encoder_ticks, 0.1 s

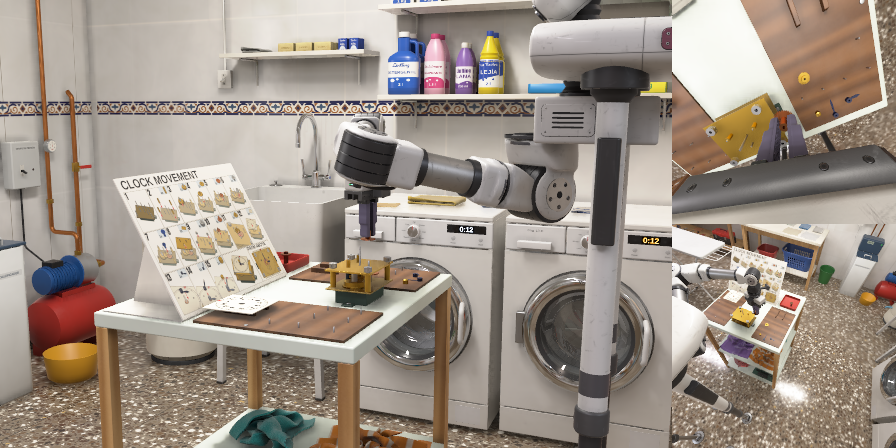R joints -49 101 77 124 74 94 119, 613 -96 125, 0 0 -100, -26 -97 0, 11. Torso joints 623. Base. Camera 53 1456 403, 37 -91 -16, -93 -38 0
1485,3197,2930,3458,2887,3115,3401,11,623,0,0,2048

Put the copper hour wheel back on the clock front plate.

1386,3193,2899,3483,2863,3139,3418,0,622,0,0,2048
